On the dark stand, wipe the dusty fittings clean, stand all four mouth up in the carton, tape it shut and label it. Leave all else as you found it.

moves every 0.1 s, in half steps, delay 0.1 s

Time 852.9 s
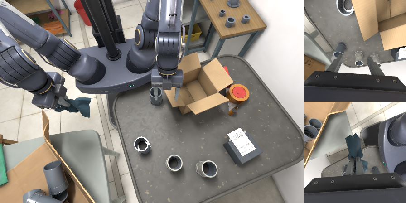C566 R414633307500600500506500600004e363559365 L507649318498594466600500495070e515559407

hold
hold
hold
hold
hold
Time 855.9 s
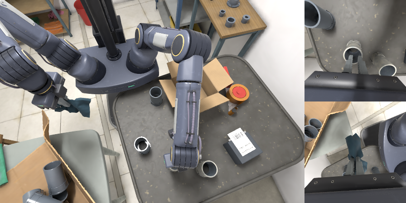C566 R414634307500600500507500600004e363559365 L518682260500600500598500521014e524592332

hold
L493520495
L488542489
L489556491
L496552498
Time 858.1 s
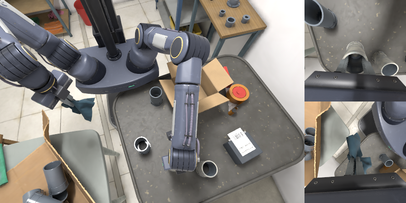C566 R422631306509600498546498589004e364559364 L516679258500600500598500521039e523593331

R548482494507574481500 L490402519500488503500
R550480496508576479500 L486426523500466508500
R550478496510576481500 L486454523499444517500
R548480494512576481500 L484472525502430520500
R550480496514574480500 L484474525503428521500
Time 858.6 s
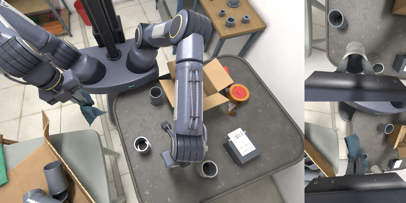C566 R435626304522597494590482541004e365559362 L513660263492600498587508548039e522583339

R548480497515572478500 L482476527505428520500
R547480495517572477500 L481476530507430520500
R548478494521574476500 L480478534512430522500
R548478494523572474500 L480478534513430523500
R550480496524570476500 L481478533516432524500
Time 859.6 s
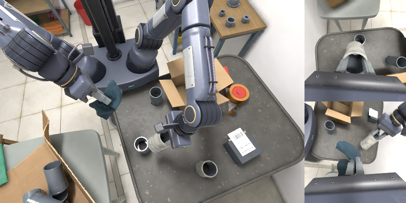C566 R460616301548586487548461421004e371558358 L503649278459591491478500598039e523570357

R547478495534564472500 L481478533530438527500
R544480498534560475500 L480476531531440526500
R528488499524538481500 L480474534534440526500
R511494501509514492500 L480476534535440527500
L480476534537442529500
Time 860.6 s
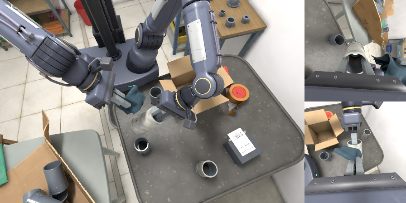C566 R478619298558580484501480402004e379557353 L494638294432571484427433515035e522563373

R553550493 L497498503
R533530498 L497498503500502500500
R514512501
hold
hold
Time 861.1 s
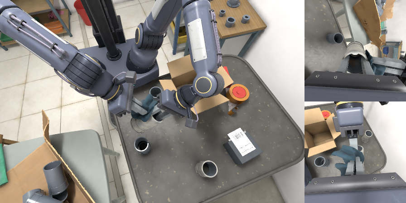C566 R488628296558580484501479402004e391558347 L494638294431571485428432512034e522563374

hold
R499500501
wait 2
R503502500
R507506499
R510510499
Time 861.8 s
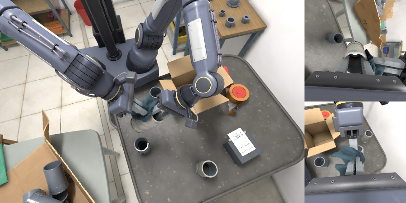C566 R488629296558580484501479402004e391558346 L494638294431571485427432512034e522563374

R508508500 L499498501494504500500
R506506500503498500500 L499496501471530494500
R503502500506494500500 L494494503444560488500
R501502499507492502500 L494494503427576485500
R502502493507492502500 L491494505423582483500
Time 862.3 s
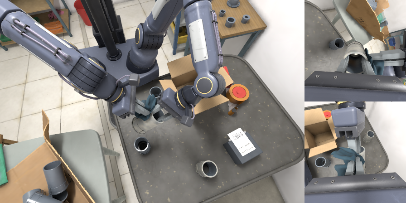C566 R490630296558581488504482402004e393558344 L494638294432571484431444547037e523563373

R502500490507492502500 L491496508423582483500e517506507
R500498482506494500490 L491498511423584483500
R500502492508494500500 L494496508422580484500
R500500497508492500500 L496496504422582484500
R500500497507492502500 L496496504424580485500
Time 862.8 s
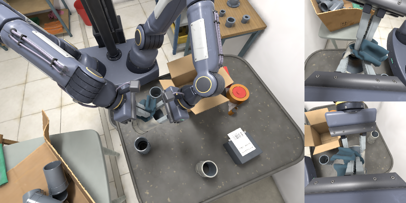C566 R490630295557582498511490401004e394560340 L494638294431571484482505598039e526565375

R500502497508492503500 L496496501423580483500
R500502500508492503500 L496496501423578483500
R500502500508492500500 L494494503424578485500
R501502499508492500500 L494494503424580485500
R502502496507492502500 L494494503424578485500
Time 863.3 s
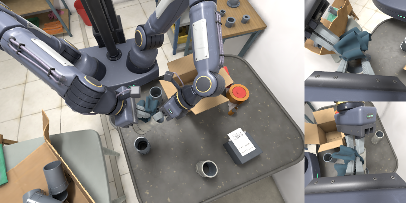C566 R490629294556583508519497402003e396562336 L494638294431571484549561562035e529566376

R503504497507492502500 L493496504424578485500
R503504497507492502500 L491496505424580485500
R501504499510492502500 L491494502423580483500
R501504499510492502500 L493492501423580483500
R501504499508492503500 L491492502423580483500
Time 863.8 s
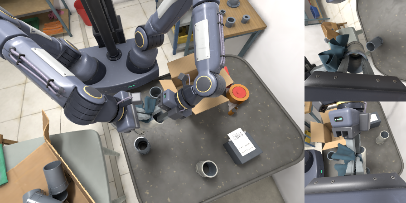C566 R490629293553583518526505404003e398564331 L494639294432571484572563472034e532567376

R503506500507490502500 L491492502423578486500
R503506500507490502500 L491494502424578485500
R501508499508492503500 L493492501422580484500
R504506496508492503500 L491490502422582484500
R503508495507494502500 L490492504424580485500
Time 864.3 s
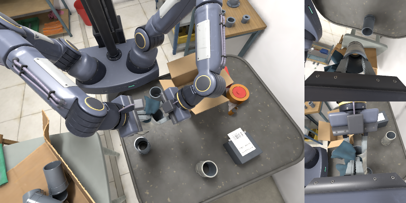C566 R490629293550582529534512407003e401568326 L495639294432571484532509406038e535569377

R503508495506494500500 L488492505424580485500e525516504
R503508492506494500500 L488492508422582484500
R505508488504496502500 L488490511423584486500
R502506485504496502500 L487492512429578486500
L482492516454554490500
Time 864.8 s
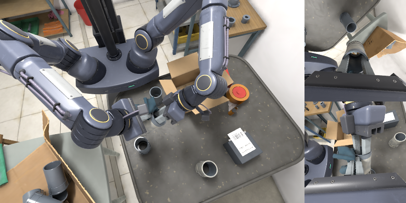C566 R491629295545579541543521412003e405571322 L496639292432571482466448421035e541573378

L480494520480530496500
hold
L479494524
hold
hold
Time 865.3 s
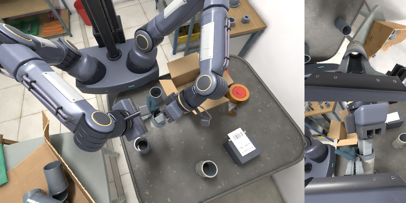C566 R491629295543578544545524414003e406573320 L496638292433572482454440434035e543575378

hold
hold
hold
hold
hold
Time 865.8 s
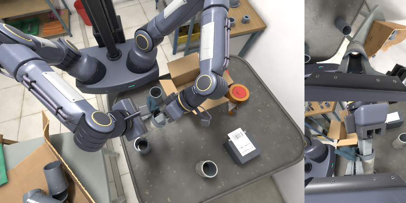C566 R491629295543578544545524414003e406573320 L496638292433572482455440434035e543575378

hold
hold
hold
hold
hold
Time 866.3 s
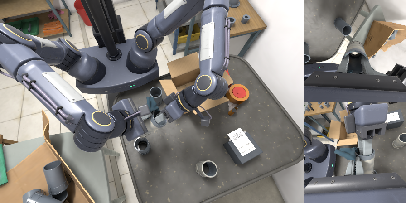C566 R491629295543578544545524414003e406573320 L496638292433572482455440434035e543575378

hold
hold
L479494524497512503500
hold
R503506470
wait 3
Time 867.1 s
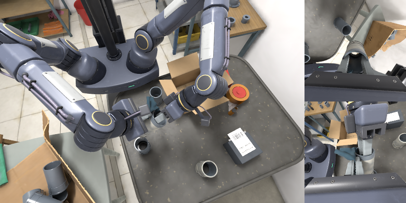C566 R491629295543579544545524414003e406573320 L496639292432571481455440434035e543575378

hold
hold
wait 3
L480492523522488507500
L480494523546464512500
L479492522557450516500
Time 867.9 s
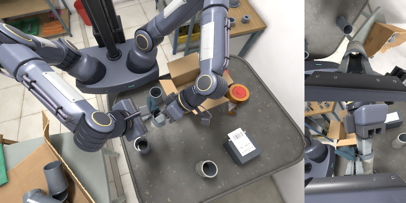C566 R491629295544579544545523414003e406573320 L496639292432571482464446424035e542574378

L482492519559448517500
L485492513554448516500
L488492508552450513500
L488492505533470510500
L490492504512490505500
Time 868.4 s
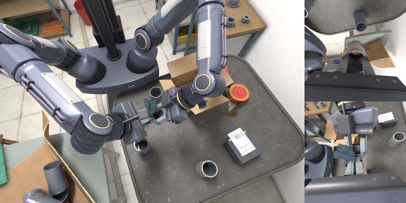C566 R491629292545580540542521412003e406573320 L495639294432572484511489401038e538571378

hold
hold
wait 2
L491492502500500503500
R501504499
R500496497
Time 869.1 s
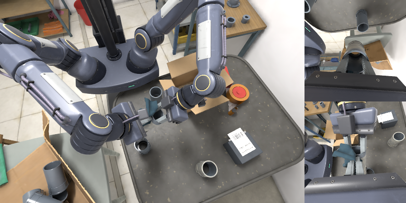C566 R491629291545580540542521412003e406573320 L494639294432571485513491401038e538571377

R499488496
R497480494
R495478491
R495476488
R495476488
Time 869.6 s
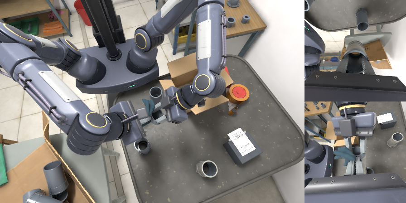C566 R490626291545580540542521412003e406573320 L494638294431571484513491401038e537571377

R495482491
hold
hold
hold
hold
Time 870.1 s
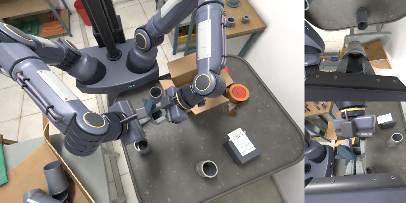C566 R490624290545580540542521412003e407573320 L494637294431570484514491401039e537571377

R496492493
hold
hold
hold
hold
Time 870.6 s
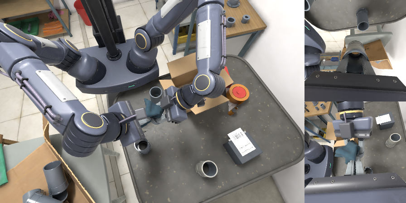C566 R490623289546580539541520411003e407573320 L493638294431571485513491401039e537571377

hold
hold
hold
hold
hold
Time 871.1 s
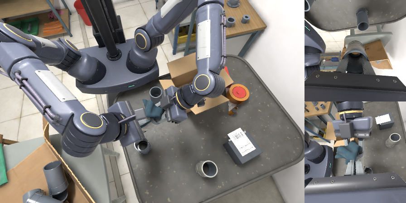C566 R490623289546580539541520411003e406573320 L494638294431571485513491401039e537571378

hold
hold
hold
hold
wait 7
R499500514 L499498501510490502500
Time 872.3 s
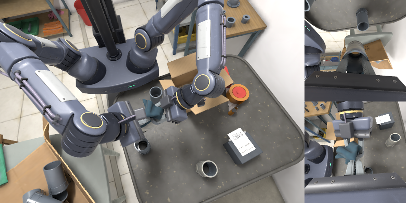C566 R490623289546580539541520411003e406573320 L494638294431571485513491401039e537571378

R500504524 L499498501521478505500
R501504531 L497496503525474507500
R503502530 L497496503524476506500
R507494523496508493500 L499498501520478504500
R513488515491516484500 L499498501517482504500
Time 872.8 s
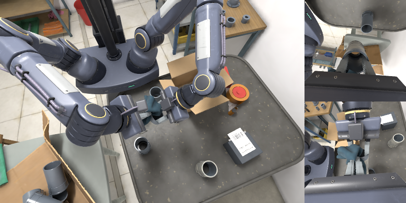C566 R491624295546580539541520411003e405570323 L494638294431571485530509405039e536570377

R517480507487520479500 L497498503511490503500
R517480504486522478500
R517478501486522478500
R514478501487520479500
R510484502491514487500
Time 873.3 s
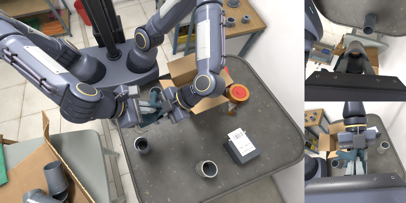C566 R496620296565573520526503404003e397564331 L494638294431571485536516408039e536570377

hold
hold
hold
hold
hold
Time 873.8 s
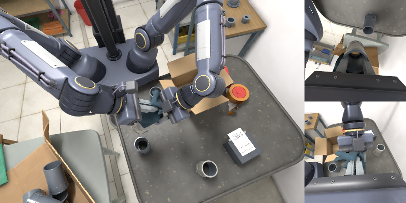C566 R497619296569571515522500402003e394563333 L494638294431571485536516408039e536570377

R497498503
hold
R497498503
R497498503
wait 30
R472480493
R448466484501500499500 L499498501496502498500
R432474475506494500500 L497496503476522494500
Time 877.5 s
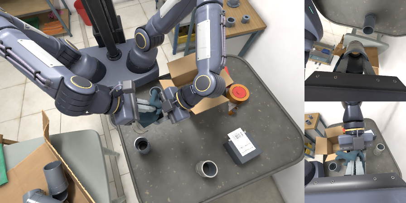C566 R494616295569571515522500402003e393563334 L494638294431571485536515408039e536570377

R434502471511488503500 L497498503457544491500
R444534467517484504500 L499498501447556489500
R452556468520480504500 L500498500444558488500
R460564474522478504500 L499496501444558488500
R469562480521478505500 L499498501443558487500
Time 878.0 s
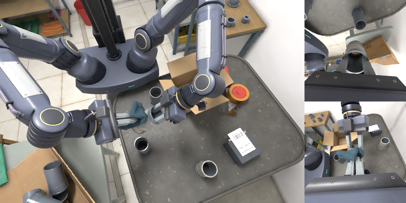C566 R479622287564569533534512407003e389566327 L494638294431571485496475403039e538571378

R490552495514486504500 L499498501443556487500
R512540511 L498498504444558488500
R528530523 L498498504444558488500
R531522523 L500498503447554489500
R522514515 L499498501465534494500
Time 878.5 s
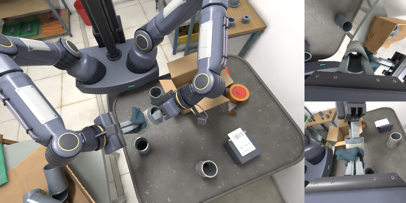C566 R481634288560567544541521411003e394573318 L494638294431571485449438441035e542574378

L499498501487514498500
L497496503497502500500
hold
L499498501
hold
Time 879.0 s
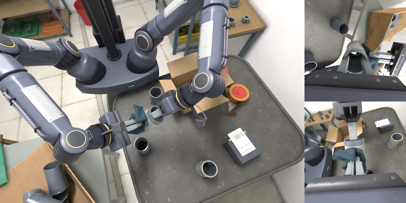C566 R483635289560567543541521411003e395573318 L494638295431571484442433454035e543575379

L499498501
R505498506
R515496511
R522494513
R523494511 L499498501501498501500
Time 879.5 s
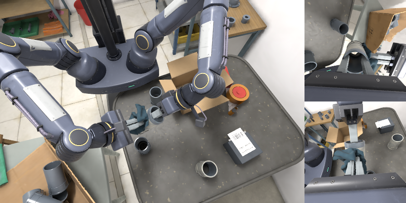C566 R485635290560568543541521411003e396573318 L494638294431571484442433454035e543575379

R516496509497502500500 L497496500525474507500
R508498509493506498500 L496496501555444513500
R500500508492508497500 L493494501571426517500
R498502510493508498500 L494494500578418518500
R497502508493508498500 L495494497577418520500
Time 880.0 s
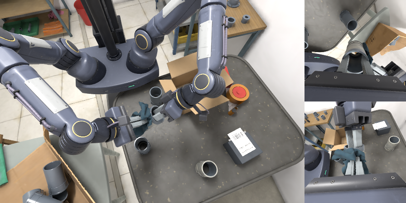C566 R487634291562569537537516409003e396571320 L494638295432571485473456414035e541573378

R498502507492508500500 L496494498577418520500
R498502507492508500500 L494494500577418520500
R500502508492508500500 L497494500580416520500
R500502508492508497500 L496494498578418518500
R500502508492508497500 L496494498578418518500
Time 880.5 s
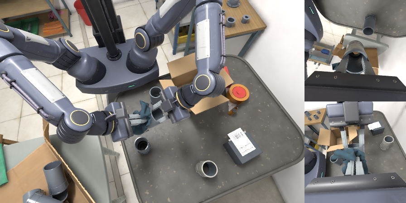C566 R487634292566570528530509405003e393568325 L494638295431571485543523413038e535569377

R497502508492508500500 L494494500577418520500
R498502507492508500500 L494494500578418521500
R498502507492508500500 L494494500580418520500
R500502508493508498500 L496494498578418518500
R500502508493508498500 L494494500577418520500
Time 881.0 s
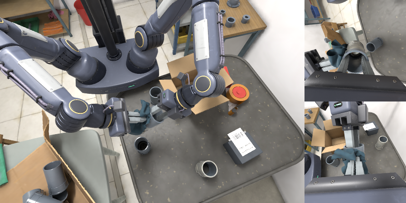C566 R487634292568571518523502403003e390565329 L494638294432571485573568493035e532567376

R500502508490508498500 L496494501577418520500
R500504508490508498500 L496494501578418521500
R501504507492508500500 L494494500577420520500
R500504506492508500500 L494494500580418520500
R500502506492508500500 L494494500580418520500
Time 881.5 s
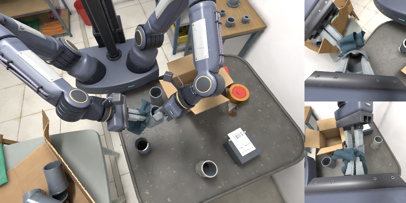C566 R486634293571570507516494401003e388563334 L494638295432571485535550579035e528565375

R500502508492508497500 L493494501577418520500
R501504507492508497500 L493494501578416518500
R501504507492508500500 L494494500580416520500
R501502507492508500500 L494492500578418521500
R501504507492508500500 L494494500578418521500
